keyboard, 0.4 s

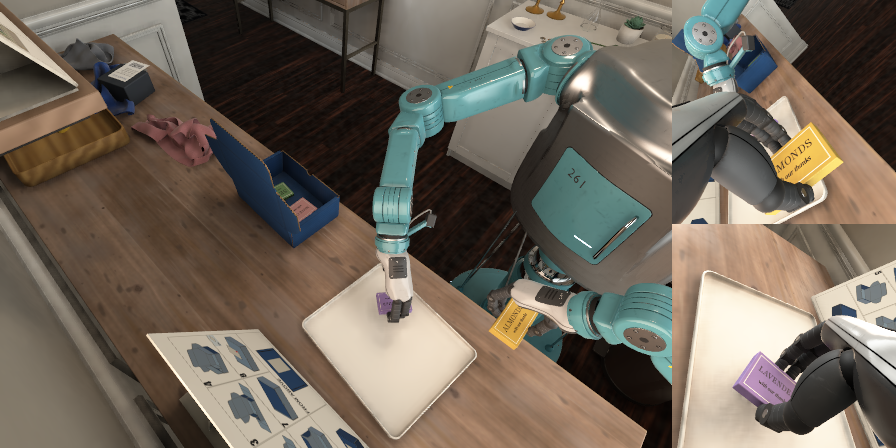R 142 718 340, 0 100 0, 7 0 -100, 39, tips 15 18 124, 22 72 125, 4 73 125. L 339 620 265, 0 100 0, 73 0 -68, 44, tips 15 -14 124, 20 -73 125, 5 -74 125. Base. Camera 1575, 2 80 60, 100 -3 0

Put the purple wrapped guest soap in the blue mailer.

R> d25 r47 w45 x15 L> x15
